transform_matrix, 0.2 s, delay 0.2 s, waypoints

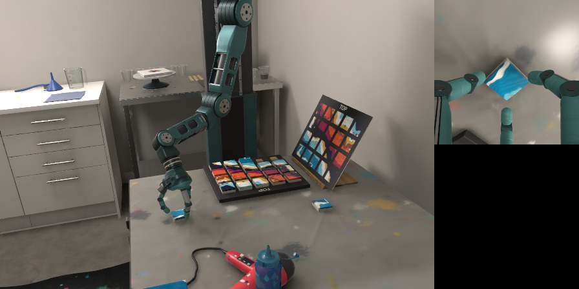R 347 -288 35, 0 0 -100, -91 -41 0, 71, tips 0 -44 153, 38 22 152, -39 22 153. Base. Camera 1455 -319 705, -92 15 -37, 18 98 -6
matrix: 0.411 -0.912 -0.004 0.347 -0.912 -0.411 -0.001 -0.288 -0.001 0.004 -1.000 0.035; gripper: 0.071; thumb: 0.000 -0.044 0.153; index: 0.038 0.022 0.152; middle: -0.039 0.022 0.153
base: 0.000 0.000 0.000

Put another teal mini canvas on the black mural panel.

matrix: 0.422 -0.907 -0.002 0.347 -0.907 -0.422 -0.003 -0.289 0.002 0.003 -1.000 0.018; gripper: 0.072; index: 0.038 0.022 0.153; middle: -0.039 0.023 0.153
